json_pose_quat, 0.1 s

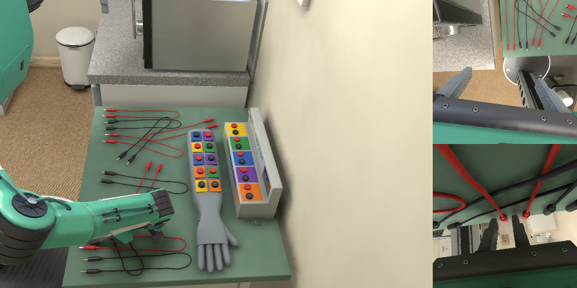R 420 -232 19, -79 -12 -60, 16 -99 -1, 25. L 320 328 412, 0 0 -100, 0 -100 0, 110. Camera 731 -821 931, -2 74 -67, 99 12 10
{"right": {"position": [0.420, -0.232, 0.019], "rotation": [0.030, 0.890, 0.074, -0.449], "gripper": 0.025}, "left": {"position": [0.320, 0.328, 0.412], "rotation": [0.001, 1.000, 0.000, -0.001], "gripper": 0.110}}

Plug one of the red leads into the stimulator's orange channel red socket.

{"right": {"position": [0.420, -0.232, 0.015]}, "left": {"rotation": [0.000, 1.000, 0.000, 0.000]}}
